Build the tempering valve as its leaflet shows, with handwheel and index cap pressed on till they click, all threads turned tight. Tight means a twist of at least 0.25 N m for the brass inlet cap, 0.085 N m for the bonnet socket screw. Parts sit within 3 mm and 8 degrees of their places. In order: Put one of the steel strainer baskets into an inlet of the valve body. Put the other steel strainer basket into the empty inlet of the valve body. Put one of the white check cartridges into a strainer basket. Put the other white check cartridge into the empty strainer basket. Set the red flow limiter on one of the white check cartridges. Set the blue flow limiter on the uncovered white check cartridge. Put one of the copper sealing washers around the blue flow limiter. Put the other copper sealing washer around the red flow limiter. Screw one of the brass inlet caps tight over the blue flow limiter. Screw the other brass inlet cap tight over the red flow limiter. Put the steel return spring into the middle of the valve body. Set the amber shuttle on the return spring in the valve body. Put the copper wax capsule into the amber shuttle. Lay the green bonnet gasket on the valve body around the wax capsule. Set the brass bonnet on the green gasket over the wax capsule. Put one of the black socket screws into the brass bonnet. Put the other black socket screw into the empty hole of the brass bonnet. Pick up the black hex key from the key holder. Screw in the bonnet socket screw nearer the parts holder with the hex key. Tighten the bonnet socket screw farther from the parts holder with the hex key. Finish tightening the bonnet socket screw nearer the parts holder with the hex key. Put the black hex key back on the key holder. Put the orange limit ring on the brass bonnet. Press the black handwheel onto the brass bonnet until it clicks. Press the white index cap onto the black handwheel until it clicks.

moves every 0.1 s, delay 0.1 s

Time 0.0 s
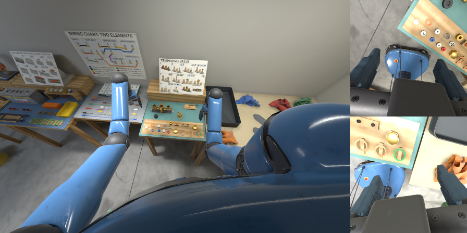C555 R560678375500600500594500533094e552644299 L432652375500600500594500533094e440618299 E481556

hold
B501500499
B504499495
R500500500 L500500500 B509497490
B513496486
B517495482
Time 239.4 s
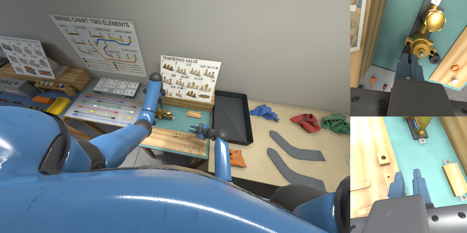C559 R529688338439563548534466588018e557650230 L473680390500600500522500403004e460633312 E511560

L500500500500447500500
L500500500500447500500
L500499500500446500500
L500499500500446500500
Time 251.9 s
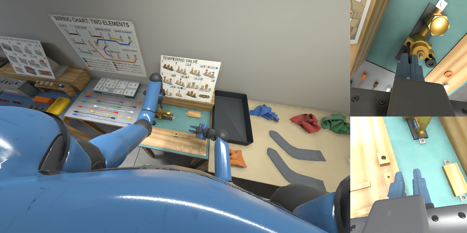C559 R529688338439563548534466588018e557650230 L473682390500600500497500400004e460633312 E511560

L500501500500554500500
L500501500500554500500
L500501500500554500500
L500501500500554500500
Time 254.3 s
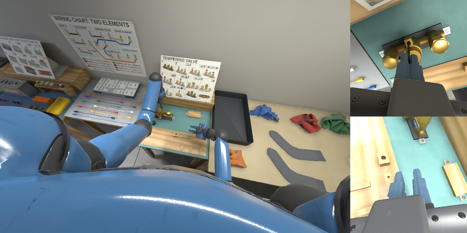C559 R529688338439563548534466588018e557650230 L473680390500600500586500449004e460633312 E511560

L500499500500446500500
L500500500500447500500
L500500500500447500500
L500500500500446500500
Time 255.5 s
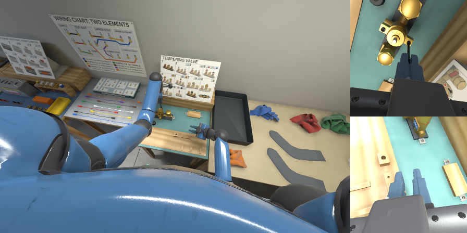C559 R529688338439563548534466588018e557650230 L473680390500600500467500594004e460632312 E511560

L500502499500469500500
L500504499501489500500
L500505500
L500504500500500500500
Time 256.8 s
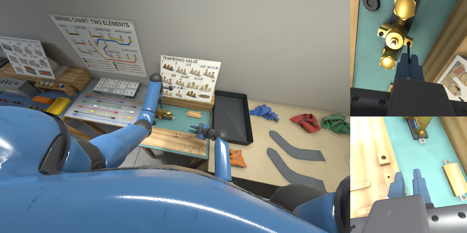C559 R529688338439563548534466588018e557650230 L473682390500600500511500599004e460633312 E511560

L499502500500555500500
L499502500500554500500
L500502500500554500500
L500502500500555500500
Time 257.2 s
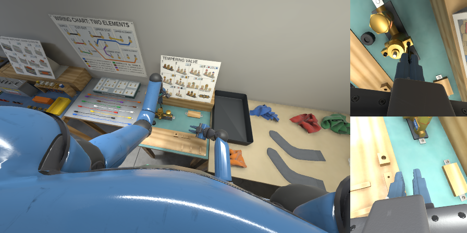C559 R529688338439563548534466588018e557650230 L473682390500600500580500560004e460633312 E511560

L500502500500555500500
L500502501500555500500
L500502501500555500500
L500501500501554500500
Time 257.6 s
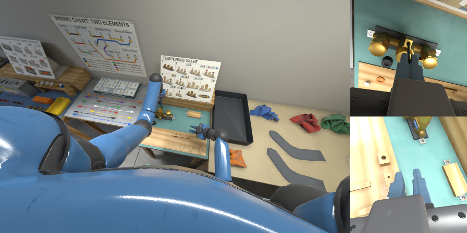C559 R529688338439563548534466588018e557650230 L473682390500600500598500482004e460633312 E511560

L500501500501554500500
L500501501500555500500
L500501501500555500500
L500501500501555500500
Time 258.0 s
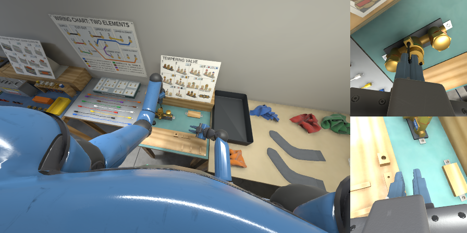C559 R529688338439563548534466588018e557650230 L473682390500600500555500416004e460633312 E511560

L500501500501554500500
L500501500500554500500
L500501501500554500500
L500501500500554500500
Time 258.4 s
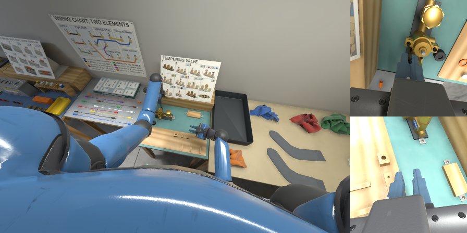C559 R529688338439563548534466588018e557650230 L473682390500600500466500406004e460633312 E511560

L500501500500554500500
L500501500500554500500
L500501500500553500500
L500501500500549500500
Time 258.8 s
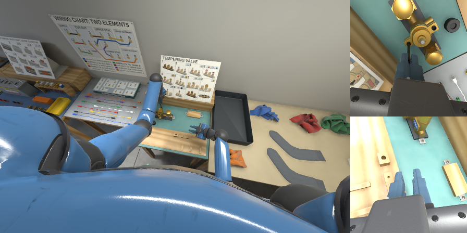C559 R529688338439563548534466588018e557650230 L473682390500600500413500451004e460633312 E511560

L500499500500531499500
L500497500500511499500
L500495500500502500500
L500495500500496500500
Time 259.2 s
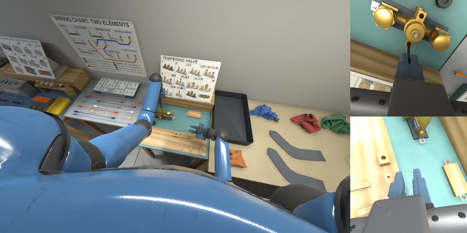C559 R529688338439563548534466588018e557650230 L473682390500600500400500497004e460633311 E511560

L500497500500477500500
L500499500500457500500
L500499500500448500500
L500500500500447500500
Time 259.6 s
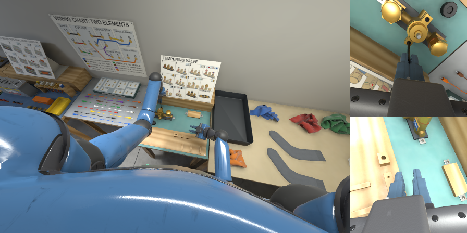C559 R529688338439563548534466588018e557650230 L473680390500600500407500464004e460633312 E511560

L500500499500447500500
L500500499500447500500
L500499500500446500500
L500499500500446500500
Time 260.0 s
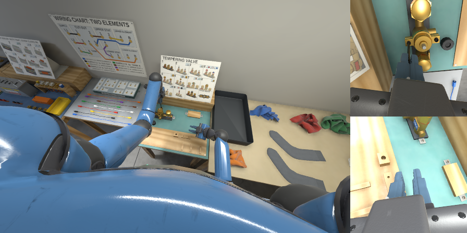C559 R529688338439563548534466588018e557650230 L473681390500600500471500404004e460633311 E511560

L500500500500447500500
L500500500499446500500
L500500500499446500500
L500499500500447500500
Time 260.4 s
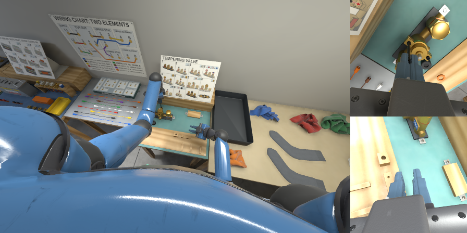C559 R529688338439563548534466588018e557650230 L473681390500600500541500409004e460633312 E511560

L500499499500447500500
L500500499500446500500
L500500500500446500500
L500500500500447500500
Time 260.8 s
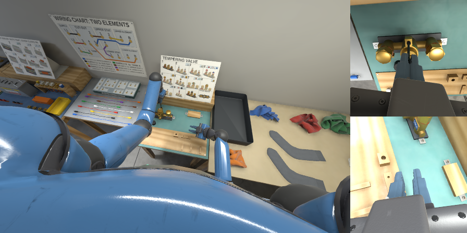C559 R529688338439563548534466588018e557650230 L473680390500600500595500468004e460633312 E511560

L500499500500446500500
L500499500500446500500
L500500500500446500500
L500500500500447500500
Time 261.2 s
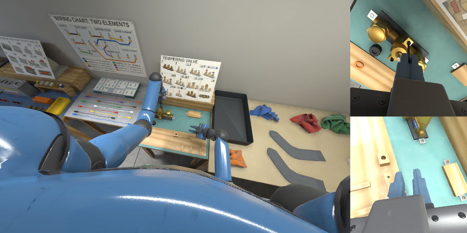C559 R529688338439563548534466588018e557650230 L473680390500600500588500547004e460633312 E511560

L500499500500446500500
L500499500500446500500
L500500500500447500500
L500500500500446500500
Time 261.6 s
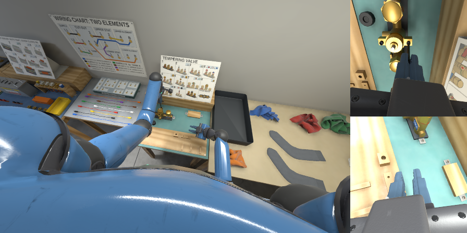C559 R529688338439563548534466588018e557650230 L473680390500600500527500596004e460632312 E511560

L500500500500446500500
L500500499500450500500
L500502499500469500500
L500504500500489500500
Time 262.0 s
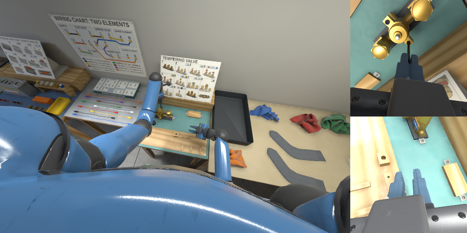C559 R529688338439563548534466588018e557650230 L473681390500600500450500587004e460633312 E511560

L500505500
L500504500
hold
hold
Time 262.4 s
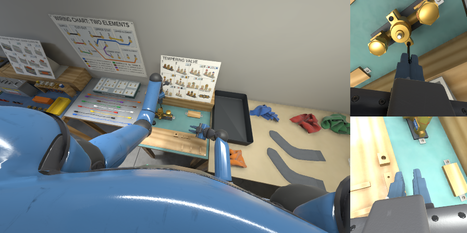C559 R529688338439563548534466588018e557650230 L473682390500600500442500581004e460633312 E511560

hold
L500502500500523500500
L500502499500545500500
L500502499500553500500
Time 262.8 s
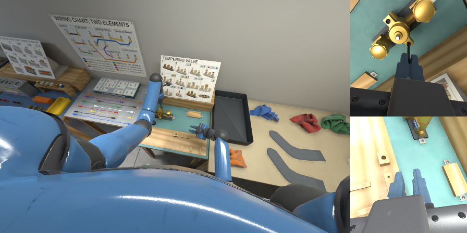C559 R529688338439563548534466588018e557650230 L473682390500600500462500592004e460633312 E511560

L500502500500554500500
L500502500500555500500
L499502500500555500500
L499502500500555500500
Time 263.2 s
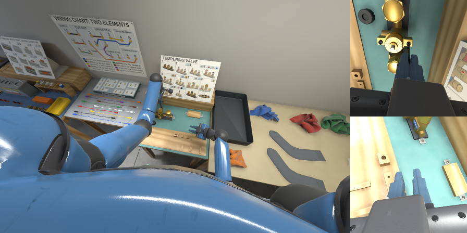C559 R529688338439563548534466588018e557650230 L473682390500600500541500591004e460633312 E511560

L500502500500555500500
L500502500500555500500
L500502500500554500500
L500502500500554500500
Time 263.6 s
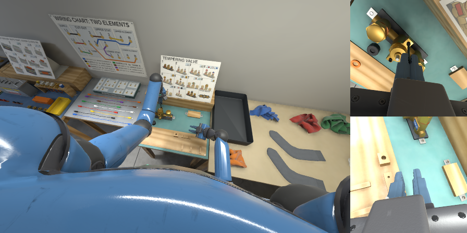C559 R529688338439563548534466588018e557650230 L473682390500600500594500533004e460633312 E511560

L500502500500554500500
L500501500500555500500
L500501500500555500500
L500501500500555500500
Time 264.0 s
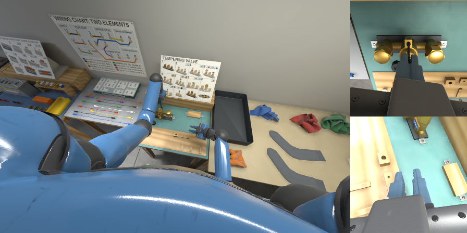C559 R529688338439563548534466588018e557650230 L473682390500600500584500445004e460633312 E511560

L500501500501554500500
L500501500501554500500
L500501501500554500500
L500501501500554500500
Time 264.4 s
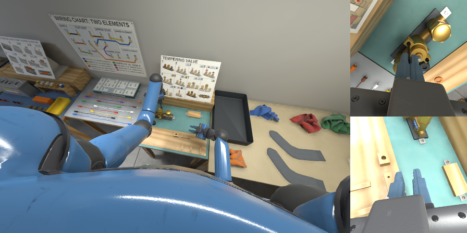C559 R529688338439563548534466588018e557650230 L473682390500600500527500404004e460633311 E511560

L500501501500554500500
L500501500500554500500
L500501500500554500500
L500501500500553499500
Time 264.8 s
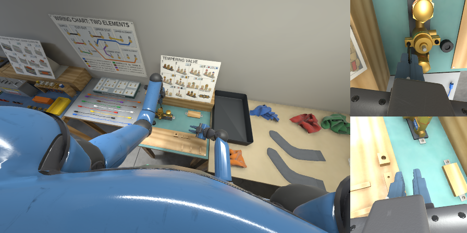C559 R529688338439563548534466588018e557650230 L473682390500600500439500420004e460633312 E511560

L500501500500553499500
L500501500500554500500
L500501500501550500500
L500499500500531500500
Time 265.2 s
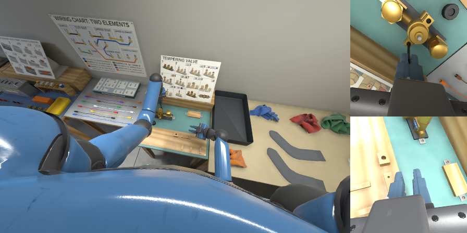C559 R529688338439563548534466588018e557650230 L473682390500600500401500487004e460633312 E511560

L500497500500511500500
L500495500
L500495500500496500500
L500497499500477500500
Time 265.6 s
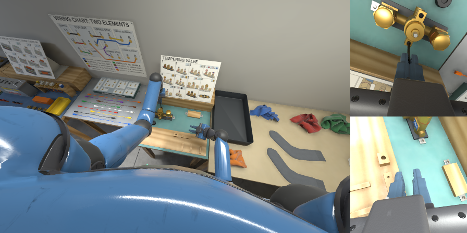C559 R529688337439563548534466588018e557650230 L473681390500600500400500496004e460633311 E511560

L500499499500457500500
L500500500500448500500
L500499501500447500500
L500499500500446500500
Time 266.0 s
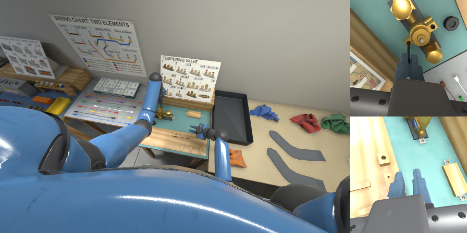C559 R529688338439563548534466588018e557650230 L473681390500600500429500430004e460632312 E511560

L500500500500446500500
L500500499500447500500
L500499500500446500500
L500500500500446500500
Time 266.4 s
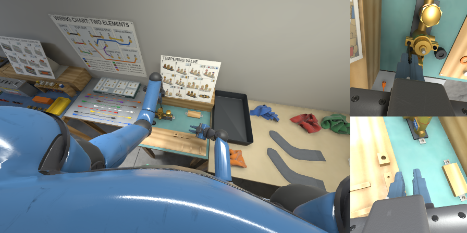C559 R529688338439563548534466588018e557650230 L473681390500600500492500400004e460633312 E511560

L500500500500446500500
L500500500500446500500
L500499500500447500500
L500499500500447500500
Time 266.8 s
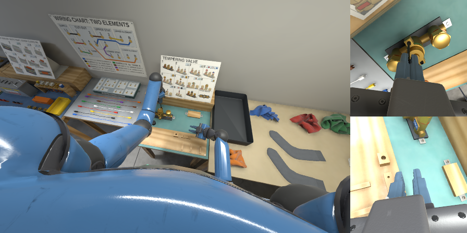C559 R529688338439563548534466588018e557650230 L473681390500600500574500433004e460633312 E511560

L500499499500446500500
L500500499500446500500
L500500500500446500500
L500500500500447500500
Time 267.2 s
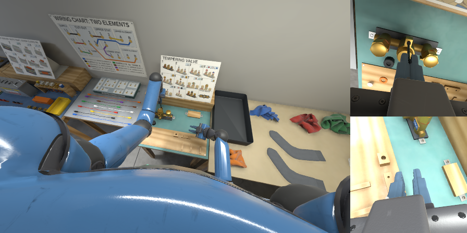C559 R529688338439563548534466588018e557650230 L473681390500600500600500508004e460633311 E511560

L500499500500447500500
L500500500500446500500
L500500500500446500500
L500500500500446500500
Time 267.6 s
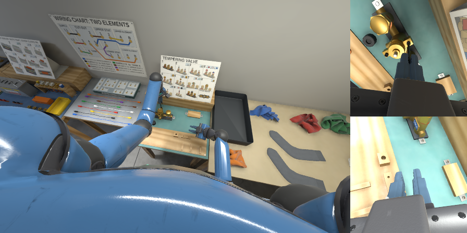C559 R529688338439563548534466588018e557650230 L473681390500600500570500571004e460633312 E511560

L500499500500446500500
L500499500500446500500
L500500499500447500500
L500500499501447500500
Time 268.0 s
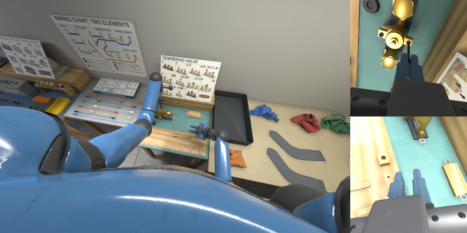C559 R529688338439563548534466588018e557650230 L473681390500600500496500600004e460632312 E511560

L500500500501450500500
L500502500500469500500
L500504500500489500500
L500505500
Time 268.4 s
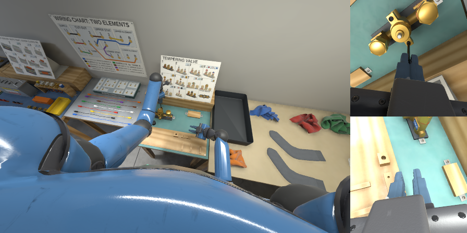C559 R529688338439563548534466588018e557650230 L473681390500600500442500581004e460633312 E511560

L500504500
hold
hold
L500502500500522500500
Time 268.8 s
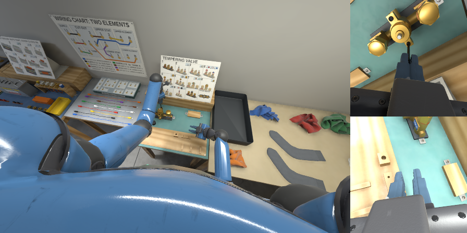C559 R529688338439563548534466588018e557650230 L473682390500600500441500581004e460633312 E511560

L500502500500545500500
L500502500500553500500
L500502500500554500500
L499502500500555500500
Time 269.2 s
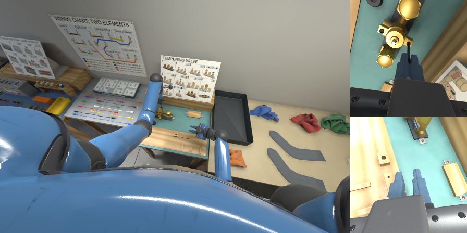C559 R529688338439563548534466588018e557650230 L473682390500600500510500599004e460633312 E511560

L499502500500554500500
L499502500500554500500
L500502500500554500500
L500502500500554500500
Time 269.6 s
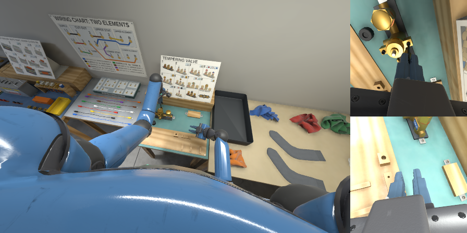C559 R529688338439563548534466588018e557650230 L473682390500600500573500569004e460633312 E511560

L500502500500554500500
L500502500500554500500
L500502500500555500500
L500501501500555500500
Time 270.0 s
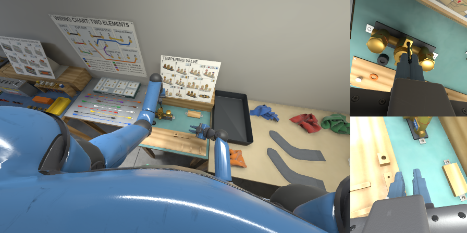C559 R529688338439563548534466588018e557650230 L473682390500600500600500495004e460633312 E511560

L500501501501554500500
L500501500501554500500
L500501500501554500500
L500501501500555500500
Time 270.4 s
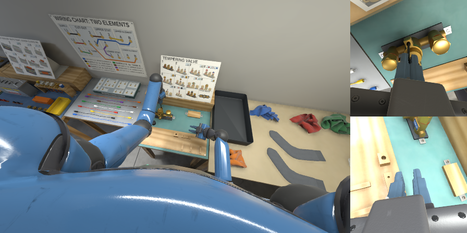C559 R529688338439563548534466588018e557650230 L473682390500600500565500424004e460633312 E511560

L500501501500554500500
L500501500501553500500
L500501500501553500500
L500501500500554500500
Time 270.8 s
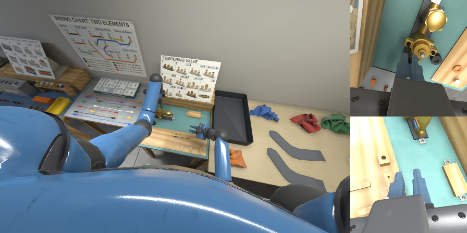C559 R529688338439563548534466588018e557650230 L473682390500600500490500401004e460633312 E511560

L500501500500554500500
L500501500500554500500
L500501500500554500500
L500501500500554500500
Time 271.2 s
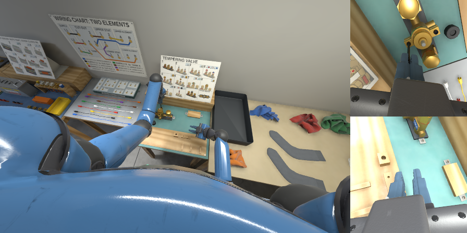C559 R529688338439563548534466588018e557650230 L473682390500600500421500439004e460633311 E511560

L500501500500550500500
L500501500500532500500
hold
hold
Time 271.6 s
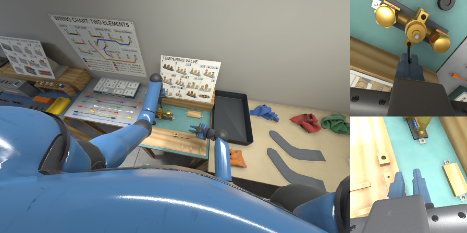C559 R529688338439563548534466588018e557650230 L473682390500600500400500492004e460633312 E511560

L500501500500501500500
L500501500500500500500
L500500500500496500500
L500499500500492500500
L500496500500493500500
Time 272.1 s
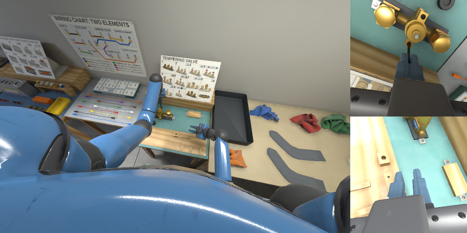C559 R529688338439563548534466588018e557650230 L473682390500600500401500489004e460633311 E511560

L500493500500494500500
L500491499500479500500
L501490499500460500500
L503492497500451500500
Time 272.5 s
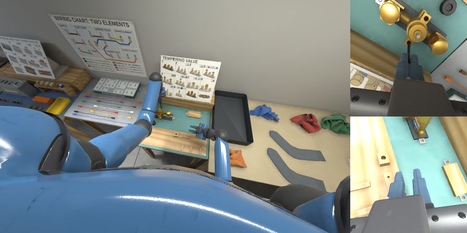C559 R529688338439563548534466588018e557650230 L473679390500600500407500463004e460633312 E511560

L505495495500448500500
L506498494500447500500
L507499494500447500500
L507499494499447500500
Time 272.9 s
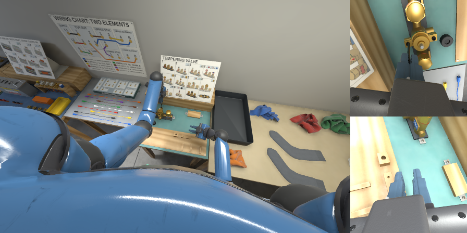C559 R529688338439563548534466588018e557650230 L475678388500600500461500408004e461634310 E511560

L506500494499447500500
L505500493500447500500
L505500493500446500500
L504500492500446500500
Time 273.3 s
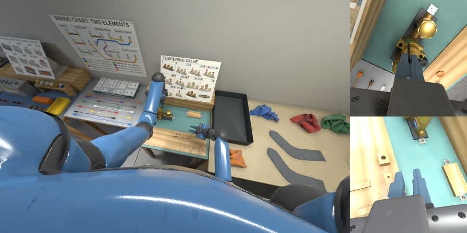C559 R529688338439563548534466588018e557650230 L477678385500600500530500404004e462634309 E511560

L502499492500447500500
L500500491500447500500
L499500491500447500500
L499500492500447500500
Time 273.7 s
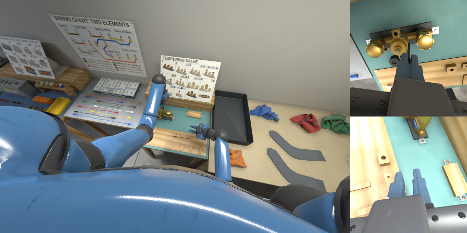C559 R529688338439563548534466588018e557650230 L478678382500600500590500456004e462636306 E511560

L498500492500447500500
L497500492500447500500
L496499492500446500500
L495499493500446500500
